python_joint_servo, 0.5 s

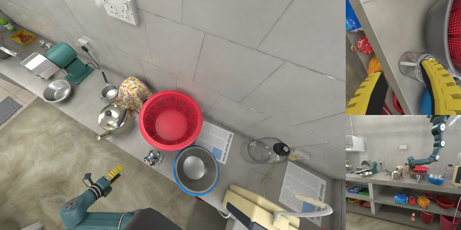R joints -121 -17 20 82 -33 -106 32, 44 259 209, 64 -4 -77, 76 -5 64, 50. Torso joints 668. Base. Camera 248 28 939, 31 18 -93, 50 -87 0
arm.servo_j([-2.120, -0.302, 0.341, 1.423, -0.581, -1.858, 0.561])
arm.gripper.move(0.050)
torso.move(0.668)
base.move(0.000, 0.000, 0.000)

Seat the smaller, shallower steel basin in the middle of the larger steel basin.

arm.servo_j([-2.119, -0.301, 0.341, 1.422, -0.580, -1.859, 0.560])
arm.gripper.move(0.049)
base.move(-0.003, 0.157, 0.000)
